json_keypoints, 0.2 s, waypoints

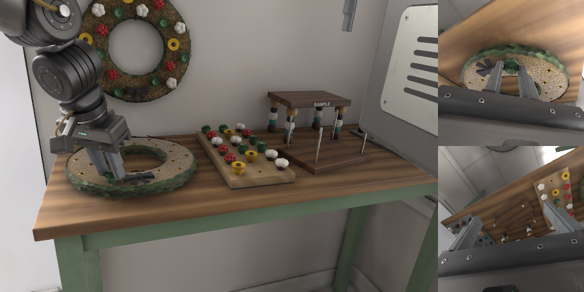R 457 -14 334, 0 0 -100, 0 100 0, 110. L 434 471 53, 30 -14 -94, 42 91 0, 27. Camera -120 323 328, 92 -10 -37, -8 -100 5
{"right": {"points": [457.5, -13.8, 453.9, 457.5, -78.9, 334.0, 457.5, 51.1, 333.9]}, "left": {"points": [397.1, 488.1, 165.9, 443.5, 492.2, 52.9, 423.7, 449.4, 53.0]}}

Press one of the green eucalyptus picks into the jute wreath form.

{"right": {"points": [456.8, -13.9, 454.0, 456.9, -79.0, 334.0, 456.9, 51.0, 333.9]}, "left": {"points": [396.2, 488.3, 164.9, 441.6, 488.4, 52.2, 425.5, 453.8, 52.1]}}
